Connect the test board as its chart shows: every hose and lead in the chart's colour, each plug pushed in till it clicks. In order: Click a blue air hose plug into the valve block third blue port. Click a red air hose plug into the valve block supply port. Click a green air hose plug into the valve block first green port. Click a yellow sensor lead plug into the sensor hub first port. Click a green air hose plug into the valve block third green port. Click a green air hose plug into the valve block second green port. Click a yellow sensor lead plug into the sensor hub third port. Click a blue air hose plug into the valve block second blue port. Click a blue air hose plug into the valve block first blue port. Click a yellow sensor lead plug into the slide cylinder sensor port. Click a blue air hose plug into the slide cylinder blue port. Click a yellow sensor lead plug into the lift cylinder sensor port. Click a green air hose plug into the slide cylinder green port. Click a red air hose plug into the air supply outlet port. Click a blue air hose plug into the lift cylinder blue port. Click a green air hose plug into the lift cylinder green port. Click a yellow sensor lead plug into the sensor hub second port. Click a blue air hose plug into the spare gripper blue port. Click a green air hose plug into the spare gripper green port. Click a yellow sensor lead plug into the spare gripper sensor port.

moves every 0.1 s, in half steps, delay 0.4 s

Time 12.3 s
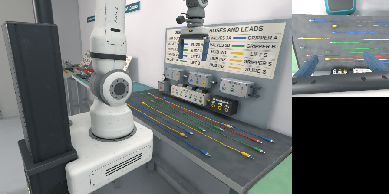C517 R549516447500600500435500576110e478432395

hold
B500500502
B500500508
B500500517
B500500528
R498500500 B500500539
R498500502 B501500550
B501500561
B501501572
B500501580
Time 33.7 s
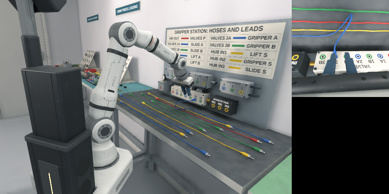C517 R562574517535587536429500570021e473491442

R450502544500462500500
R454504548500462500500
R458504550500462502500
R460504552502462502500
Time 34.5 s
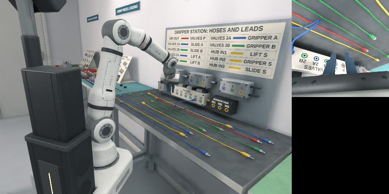C517 R539574532511587548403500522021e471491445

R462508556502462502500
R464510558502462500500
R471514561502464500500
R475518563500464500500
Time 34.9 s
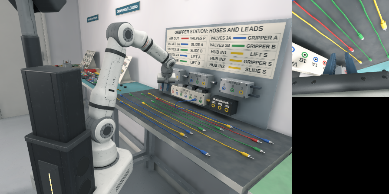C517 R531575544497587550400500495021e475493452

R485534559500464500500
R492550550502464500500
R497558532502470502500
R499556514500478500500
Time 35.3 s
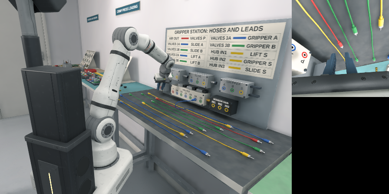C517 R524578556484587548405500468021e480498462

R498534504500488500500
hold
hold
hold
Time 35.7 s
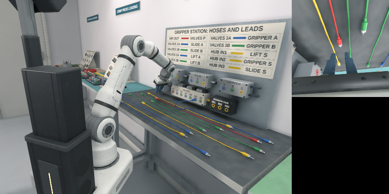C517 R522588565473586542415500447021e487506472

R500518496
R500534494
R500536496
R500526498500500498500
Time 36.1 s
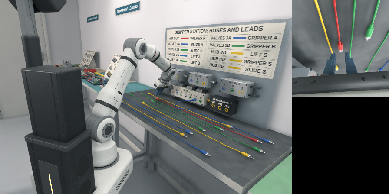C517 R522591565471586541417500444021e487507473

R500514498
R500506500
hold
R500500500500500500479
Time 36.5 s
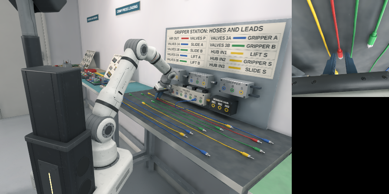C517 R522598565472587541417500444021e488508474

hold
hold
hold
hold
hold
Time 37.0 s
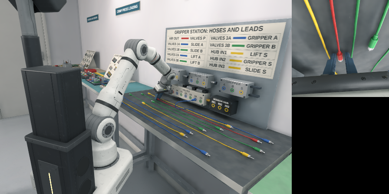C517 R522598565472587541417500444018e488508474

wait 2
R500480500500504500500
R500462500500510500500
R498452498500522500500
R498456498500532500500
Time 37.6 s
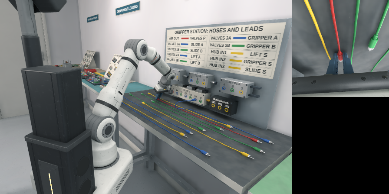C517 R522598565472587541417500444011e488508474

R498458496500536500500
R496462494500538500500
R496466492500538500500
R493468488500538500500
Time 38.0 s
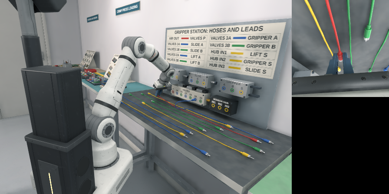C517 R522590564478587545410500457011e484504470

R493470486500538500500
R493472484500538500500
R499474482500538500500
R505478478500538500500
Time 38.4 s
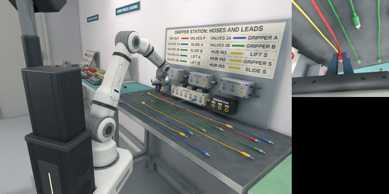C517 R521583563492587549401500483011e478498463

R511484478500536500500
R515488477498536500500
R523494479498538500500
R527498483500538500500
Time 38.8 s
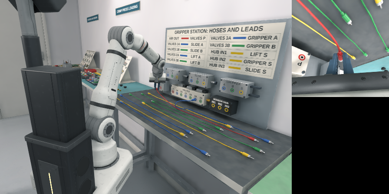C517 R521577559506586550401500511011e471494457

R532502491500538500500
R534504497500538500500
R534506505500538500500
R534508509500538498500
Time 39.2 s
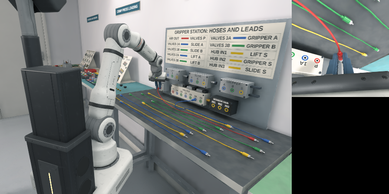C517 R525576554518587546407500537011e469493454

R533512513500538498500
R531514515500538500500
R533520515500538500500
R533524515500536500500
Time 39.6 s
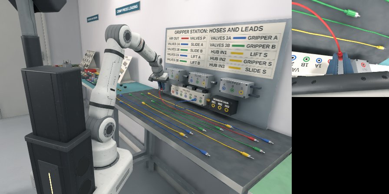C517 R532577555531587540421500561011e471494458

R531530517500524500500
R527530517
R516520509
hold
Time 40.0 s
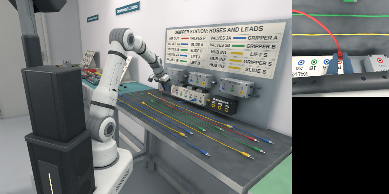C517 R539581558540587530440500580011e474498466

hold
R500500500
hold
R506498504
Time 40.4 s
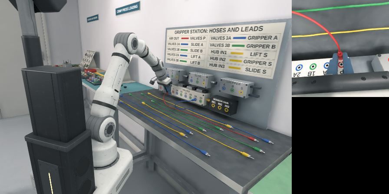C517 R543585560541587528444500583011e477501470

R514496507
R517496511
R512498509
R508500506
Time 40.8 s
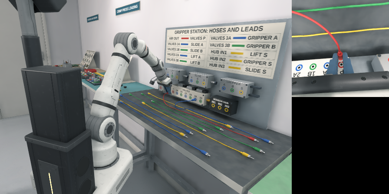C517 R543585561541587528444500583011e477501470

R508500504
R510500506
R514500509
R519500511
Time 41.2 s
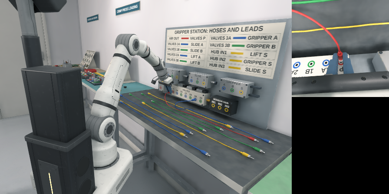C517 R546585562541587528444500583011e478502472

R521500513
R523500513
hold
R510500506
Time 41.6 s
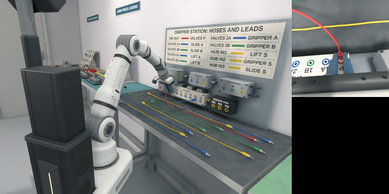C517 R547585563540587527444500583011e480504473

R504500502
R500500498
hold
hold
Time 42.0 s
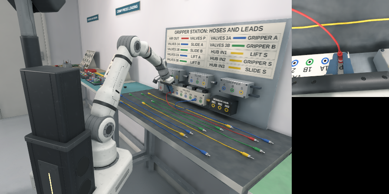C517 R548585564540588527444500583011e480504474

R500500498500502500510
R500500500500502500505
hold
hold
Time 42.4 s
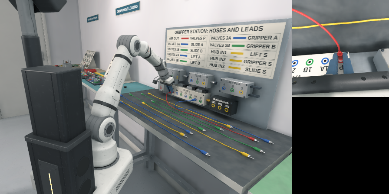C517 R548585564541587528443500582011e480503473

R500498500500500500505
hold
hold
R500500500
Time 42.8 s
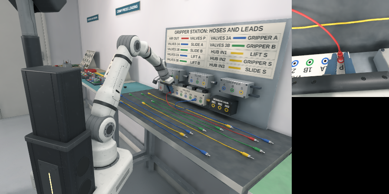C517 R548585564541587528444500583016e480504473

R498498498
R489482486
R479466471500504500500
R468456443500514500500
R466458417500524500500
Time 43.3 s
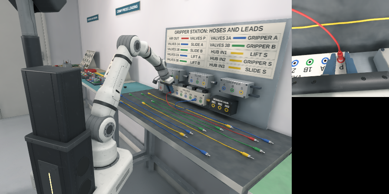C517 R548585564541587528444500583021e480503473

R478468397500532500500
R495482388498536500500
R515496389498538500500
R531500391498540502500
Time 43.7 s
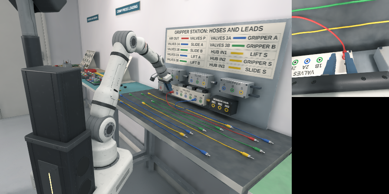C517 R542577553544587524452500588021e473497463

R541502394498540502500
R546504400498540500500
R548506406500540500500
R550508408500540500500
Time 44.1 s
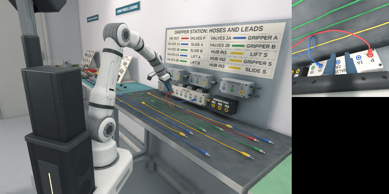C517 R544575530548587512477500597021e468492451

R552508410498540500500
R552506412498538498500
R552508414498538498500
R552508414498540500500
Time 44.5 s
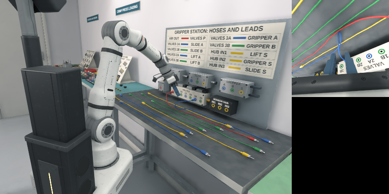C517 R554576509549587498506499600021e469491447

R554510414500540500500
R554510412500538500500
R554512408498538500500
R556514407498538500500
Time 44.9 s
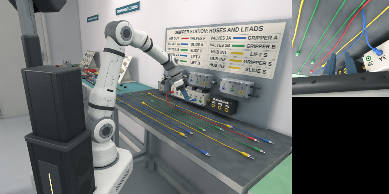C517 R565578491547587483533500594021e474491445

R558518407498538498500
R558522405500538498500
R556530407500536500500
R552536416500532500500
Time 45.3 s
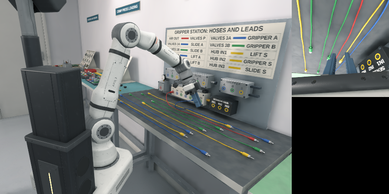C517 R576580472540587471558500581021e482493444

R539542436498524500500
R524542459498516498500
R511528481
R502510494500502500500
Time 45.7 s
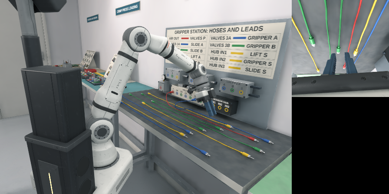C517 R588586453531587462577500563021e493498443

R500500500
hold
R500502500
R498514502500502498500
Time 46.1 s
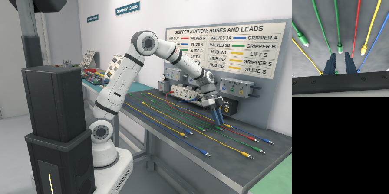C517 R591592448528587459582500557021e498500443

R498526502500506498500
R500530502
R500524502
R500512500
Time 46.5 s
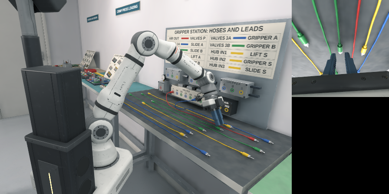C517 R591593448528587459582500557021e499500443

R500504500
hold
R500500500500500500479
hold
